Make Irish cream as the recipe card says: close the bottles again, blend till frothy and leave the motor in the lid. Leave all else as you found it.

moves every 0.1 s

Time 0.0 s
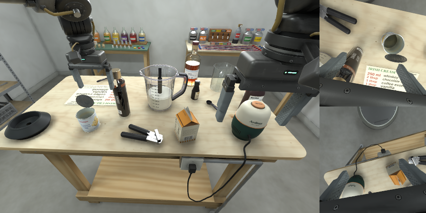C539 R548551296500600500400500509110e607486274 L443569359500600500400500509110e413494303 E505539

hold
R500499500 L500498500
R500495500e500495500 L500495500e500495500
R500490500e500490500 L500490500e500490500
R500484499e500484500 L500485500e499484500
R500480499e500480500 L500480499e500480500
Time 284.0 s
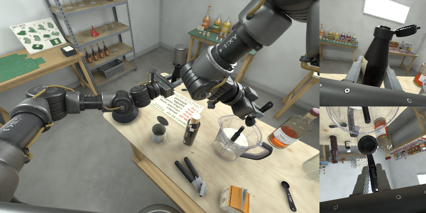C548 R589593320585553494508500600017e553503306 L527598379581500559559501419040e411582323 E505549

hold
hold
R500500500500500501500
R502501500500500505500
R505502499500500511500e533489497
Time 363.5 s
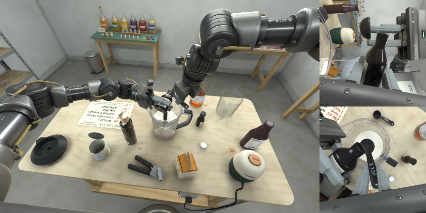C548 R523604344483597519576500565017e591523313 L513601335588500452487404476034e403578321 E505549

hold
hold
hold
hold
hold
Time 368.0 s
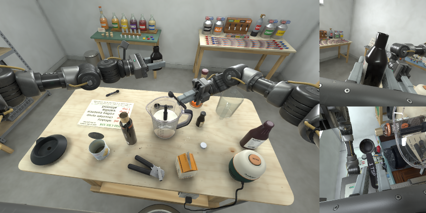C548 R521602343410507456505600505017e606572309 L506577377594500534534499406034e390562318 E505549

R500501500506500492500
R500501500513500484500
R501501500519500478500
R501501500523500474500
R501502500524500472500
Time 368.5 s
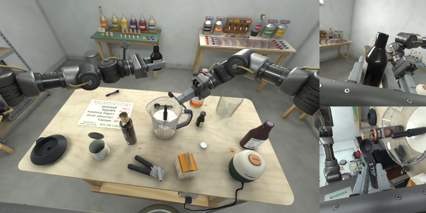C549 R521603343417542462533590528017e610559310 L506577377594500534534499406034e390562318 E505549

R502501501524500473500
R502501501521500475500
R502500501516500481500
R501500501511500487500
hold
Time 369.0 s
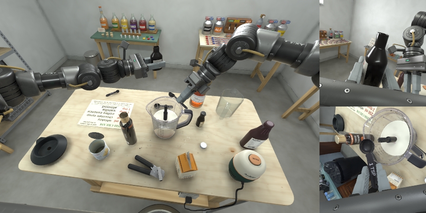C548 R522603344441579482562558553017e608542311 L506577377594500534534499406034e390562318 E505549

hold
R501501500500500500500
hold
hold
hold
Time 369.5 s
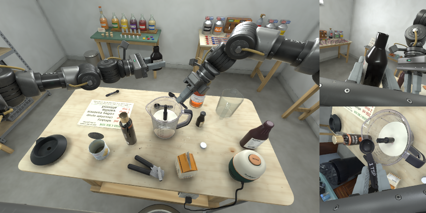C549 R522603344442580484563557554017e608541310 L506577377594500534534499406034e390562318 E505549

hold
hold
R506504499
R515509497
R531513492502501498500
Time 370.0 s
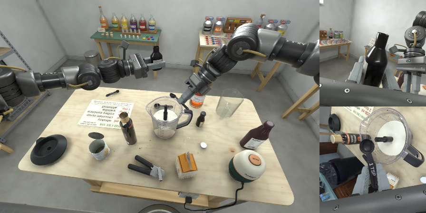C549 R525605343442580484563557554017e610542310 L506577377594500534534499406034e390562318 E505549

R545514489503503497500
R554517489504505495500 L501499499
R558522492505506493500
R556529495507506491500
R552536497508507490500e529507476
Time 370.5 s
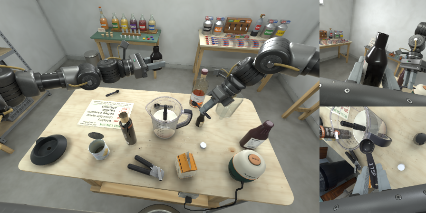C548 R550615339449586495572546552017e628545298 L506576377594500534534499406034e389562318 E505549

R548542499509507488500 Le501496501
R545545499509507486500
R542549498508507485500
R539552497508507485500
R534553497508506485500
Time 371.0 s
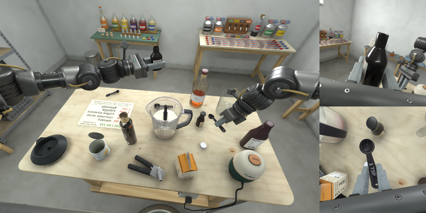C548 R573639338471595513586520547017e636553291 L506577377594500534534499406034e390561318 E505549

R528554496507505486500
R518550497505504489500
R509544498504503492500
R503537500
R501531499501500498500e493518503
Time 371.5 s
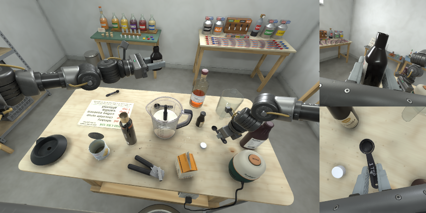C548 R582663337489597523590501543017e634566291 L506577377594500534534499406034e390561318 E505549

R501522500e494511503
R500515500
R499509500
R499505500500500500529
R500502500
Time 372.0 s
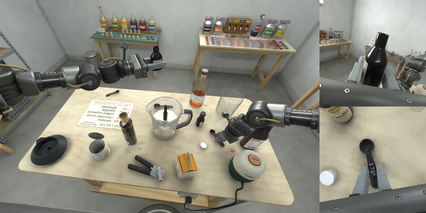C548 R582671337489597523590500543022e632570292 L506577377594500534534499406034e390561318 E505549

hold
hold
hold
hold
R499494501
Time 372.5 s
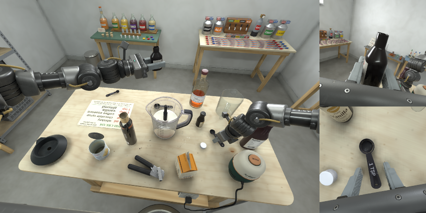C548 R582672337489597523590500543046e632570292 L506577377594500534534499406034e390561318 E505549

R498486502
R497474504
R497465505
R496461505499496499500
R493464501498489498505
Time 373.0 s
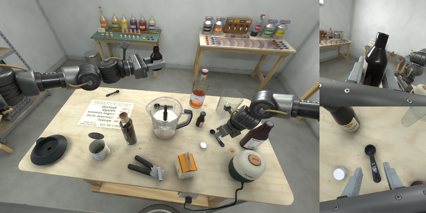C548 R580658339489597522590500545046e633563293 L506577377594500534534499406034e390561318 E505549

R484479489496476495500
R474494477495465492508e481486519
R465503473494459491500
R461505476493457491500
R463507483493459491500
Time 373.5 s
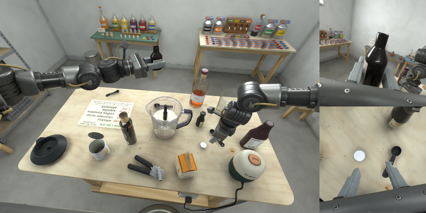C548 R567654330492599508549497587056e621556303 L506576377594500534534499406034e390561318 E505549

R471508491494464492500
R482508496496473494500
R492506498497483497500
R499503499499492499500
hold
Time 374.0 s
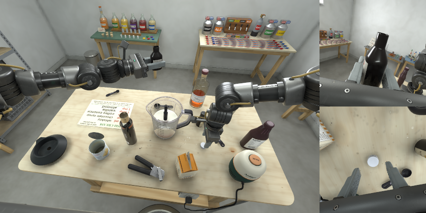C549 R559657327500600500509500600056e608556311 L506576377594500534534499406034e390561318 E505549

R500500499500500500500
R500500500
hold
R500503500
R502508499
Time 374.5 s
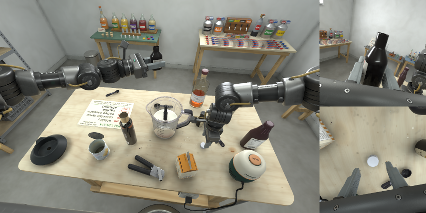C549 R559657327500600500509500600056e608557311 L506576377594500534534499406034e390561318 E505549

R503517498
R504525498
R503528498
R502525499
R500518500
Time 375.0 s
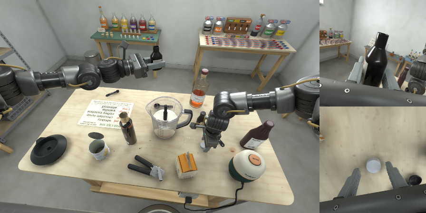C549 R560669326500600500509501600056e608565310 L506576377594500534534499406034e390561318 E505549

R500511500
R500506499
hold
hold
R500500500500500500492
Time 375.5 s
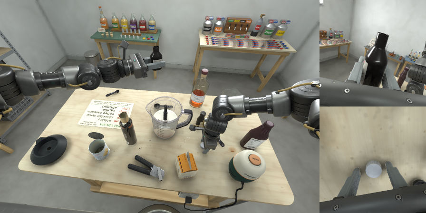C548 R560672326500600500509500600056e607567310 L506576377594500534534499406034e390561318 E505549

hold
hold
R500500500500500500492
hold
R500500500500500500492
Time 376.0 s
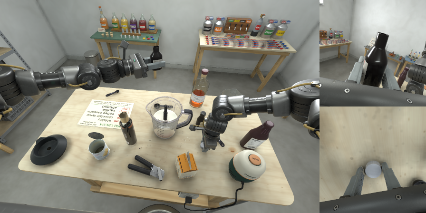C548 R560672327500600500509500600040e607567310 L506576377594500534534499406034e390561318 E505549

hold
R500499500500500500492
hold
hold
R500500499
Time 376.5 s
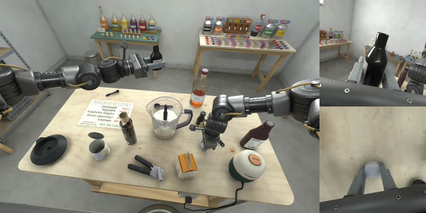C548 R560672327500600500509500600030e607567310 L506576377594500534534499406034e390561318 E505549

R500500499500500500492
hold
R500500500
hold
hold
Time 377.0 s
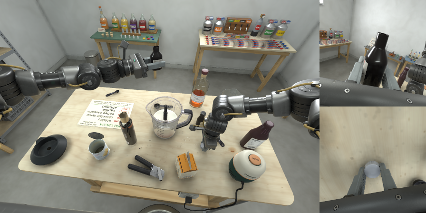C548 R560672326500600500509500600030e607567310 L506576377594500534534499406034e390561318 E505549

R500499500 L501501500
R500495500e498493502 L506505499501500501500
R500488500 L514510498503500502500
R499477500500499500500 L525519497506500503500
R499467500500498500500 L534527497508500504500
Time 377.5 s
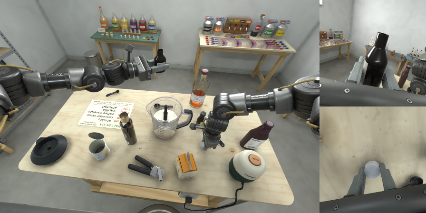C548 R560668326500600500509500600030e608563310 L511581377594501533533504406034e394563320 E505549

R496455501502495499500 L540531496509499505500
R492448500502492499500 L539529496509499505500
R487442501502491499500 L530523497507500504500
R484441503502491499500 L519516498504500503500
R482441506502491499500 L508507499502500501500
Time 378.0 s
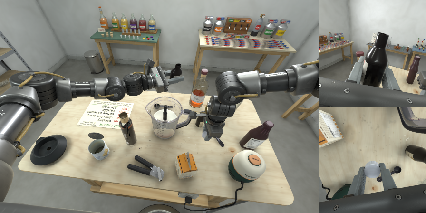C548 R555641327501600504496496600030e606545311 L528594375594503534533518407034e408571325 E505549

R481442508502491499500e488454499
R481443511502492500500e483446496
R480444513502492500500e480447494
R480443516502492500500e482453492
R479444517502492501500e483461491 L500500499
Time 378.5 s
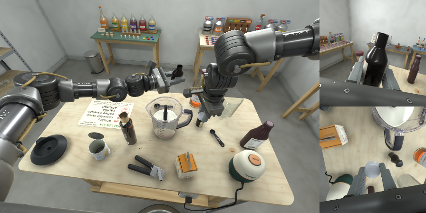C548 R545612333500600508481492598030e599520309 L528594375594503534533519407034e409572325 E505549

R480446521502493501500
R480448523502493501500
R479448526503492501500e474463488
R478450528503492501500e471464487
R478452532503492501500e469472490
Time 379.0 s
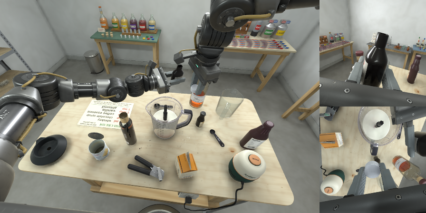C549 R535585345497599512468488594030e587502303 L528594375594503534533519407034e409572325 E505549

R478456535503491502500e467482494
R480463540503490502500
R481472542504490503500
R486486534503492502500
R492498522503494502500
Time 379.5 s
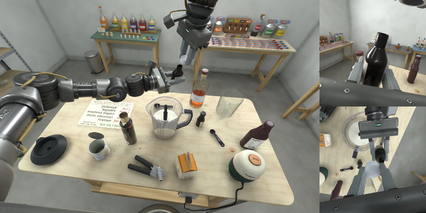C549 R525568364491598515454483587030e570497303 L528594375594503534533519407034e409572325 E505549

R497503510
hold
hold
hold
hold
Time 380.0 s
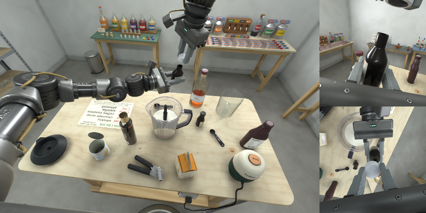C548 R524569367490598517452480586030e569498304 L528594375594503534533519407034e409572325 E505549

R499506503
R499513506
R499517507
R499517507
R499513505
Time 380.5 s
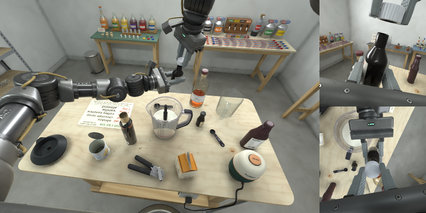C549 R524575369490598516452481586030e568502306 L528594375594503534533519407034e409572325 E505549

R499508502
R499503500
hold
hold
hold
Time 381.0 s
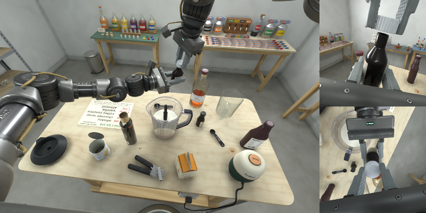C548 R523577370490598517452481586030e568503307 L528594375594503534533519407034e409572325 E505549

hold
R501500500
R501500500
R500502500
R500505501
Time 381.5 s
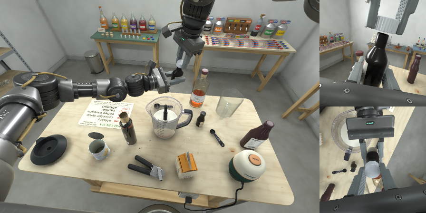C548 R524577370490598517452481586030e568503307 L528594375594503534533519407034e409572325 E505549

R499507501
R499506501
R499506501
R500505500
R500503500
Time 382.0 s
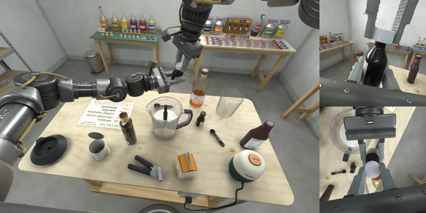C549 R523581370490598517452481586030e568505308 L528594375594503534533519407034e409572325 E505549

hold
hold
R500501500499506500500
R500501500499514502500
R500501499497527504500
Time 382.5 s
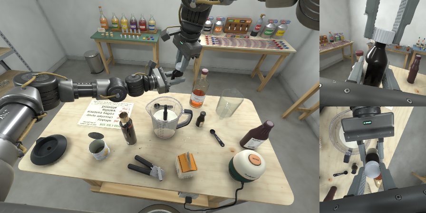C548 R523581371490598517460481590030e568506308 L528594375594503534533519407034e409572325 E505549

R501501499496539506500
R501501499496547508500
R500501499495550509500e504506503
R500501499495551509500e501501501
R500501499495551508500
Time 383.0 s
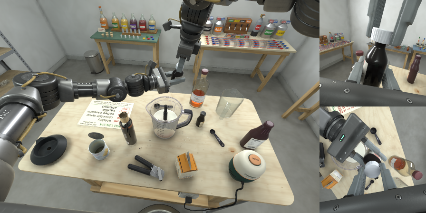C549 R523581370490598516537488592030e569508310 L528594375594503534533519407034e409572325 E505549

R499501498495551508500e500500500
R499501499495552509500e500500500
R500501499495551508500e500500500
R499501499495551508500e499502501
R499501500495551508500e499501500
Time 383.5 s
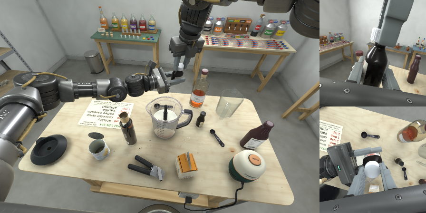C548 R523581370490598517596505529030e569509310 L528594375594503534533519407034e409572325 E505549

R499501500495552509500e498500500
R499501500495551509500e498497499
R499501500495551508500
R499501500495551508500e497501501
R500501501495551508500e498502501
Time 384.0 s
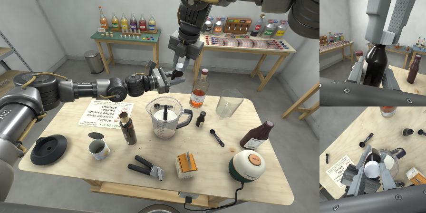C548 R522581370490598517580518443030e569509310 L528594375594503534533519407034e409572325 E505549

R500501501495551509500e498500501
R500501501495552509500e498501501
R500501501495551508500e498502501
R500500501495552508500e497502501
R500501501495551508500e497500500
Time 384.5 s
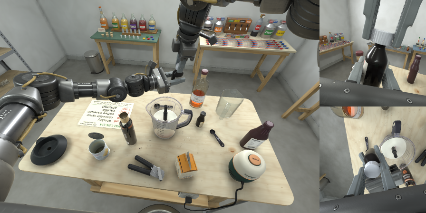C548 R522581370490598517501517401030e568509310 L528594375594503534533519407034e409572325 E505549

R500501501495551508500e498501500
R501501501495552509500e499500500
R501501501495551509500
R502501500495548508500e499501501
R501501500495545507500e499499499
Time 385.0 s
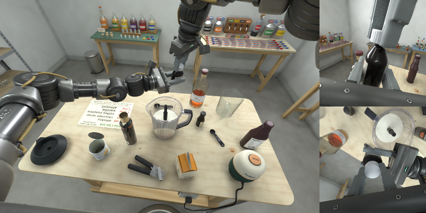C549 R522581371490598517423503436030e568510311 L528594375594504533532519407034e409572325 E505549

R501501500496536506500e499497499
R500501500498525504500
R500500500499514502500
R501501501
R501501501
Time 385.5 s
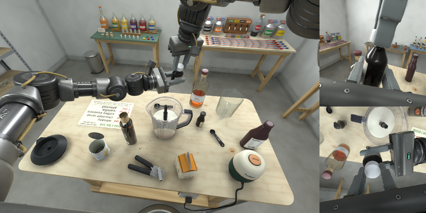C548 R522581371490598517406497465030e568509310 L528594375595504531530519406034e409571325 E505549

hold
hold
L499499501501496500534
hold
hold
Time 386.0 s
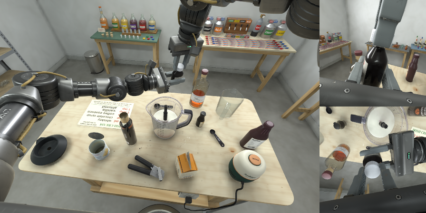C548 R522581371490598517406496466030e568509310 L528594375595504532530519407035e409571325 E505549

L500499500500497499500
hold
hold
L496500498
L488500495
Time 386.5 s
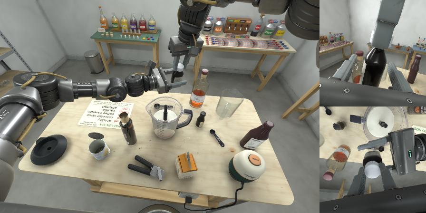C548 R522582371491598517405496469030e568510310 L528594375594503534533519408068e409572325 E505549

L477500492
L467499488e469493489
R503501498 L465499487
R509504496 L471498489
R523507492 L482499493
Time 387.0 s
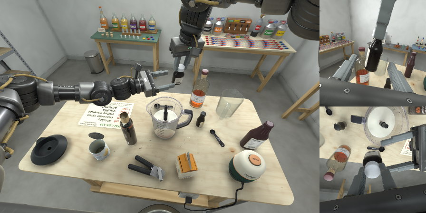C548 R524583370491598517405496468030e570510311 L514594370594503534533519408068e396570320 E505549

R539509485
R551511478499499500500e558499490 L501500499
R556511472499498500500e561499485 L503500500
R555511470499497500500e560501482
R553512470499497500500e558505480
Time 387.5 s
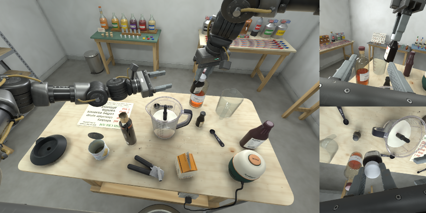C549 R547588359490598516406496466030e597510305 L512594369594503534533519408068e393569319 E505549

R552515472499496499500
R553519475499495499500
R555523479499493498500
R555526484498492498500
R554529490498490498500e531515483
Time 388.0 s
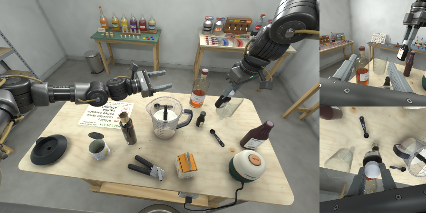C548 R575598348491599514410498457030e622517294 L512594369594503534533519408068e393569319 E505549

R552531497498487498500
R552532502498485497500
R552533507498484496500
R553532510498482496500
R553531512498481496500
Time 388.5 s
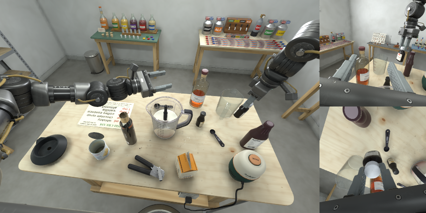C548 R601614349492599508424499435030e631526290 L512594369594503534533519408068e393569319 E505549

R554531514498479496500e500523508
R553531514498478496500e497527511
R551533513498477495500e493530514
R547535512498477495500e488531517
R538538509498479495500e486535517
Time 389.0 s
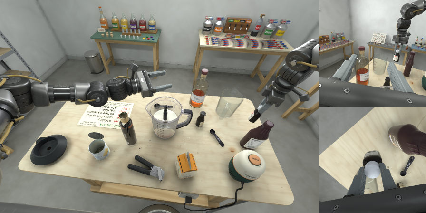C548 R628631355497600501454500411030e629540297 L512594369594503534533519408068e393569319 E505549

R523539505498484496500e488533515
R510537502499491498500e491533510
R502533501500496499500
R500526500
R499518500
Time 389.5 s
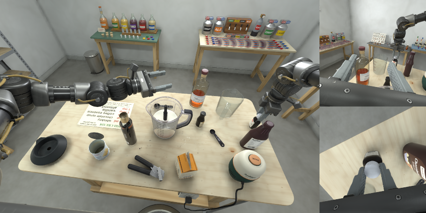C549 R635649357500600499469499405030e624554301 L512594369594503534533519408068e393569319 E505549

R499511500
R499507500
R499504500500500500528
hold
R500502500
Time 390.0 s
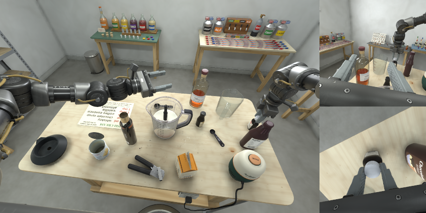C548 R634652357501600499469499405039e623557302 L512594369594503534533519408068e394569319 E505549

hold
hold
hold
hold
hold
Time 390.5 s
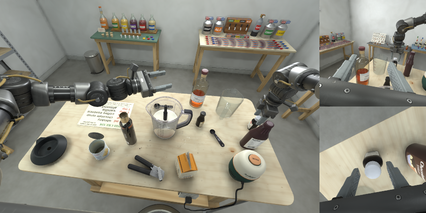C548 R634653357501600499469499405058e623557302 L512594369594503534533519408068e393569319 E505549

hold
R500488500 L493502498499500502500
R500476500 L483505495498499504500
R499468500 L467508492495497508500
R498470499 L453511488492496512500
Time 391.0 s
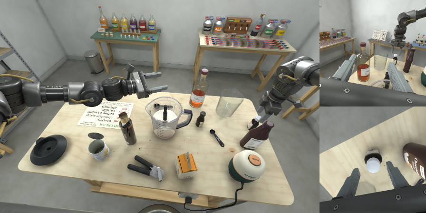C549 R634645357500600499469499405058e625552300 L505596367593510536534518408068e387566316 E505549

R499480499 L442512487489495515500e459466475
L438514488487495518497
L439515489487495519500
L439516489487495519500
L438517487487495518500
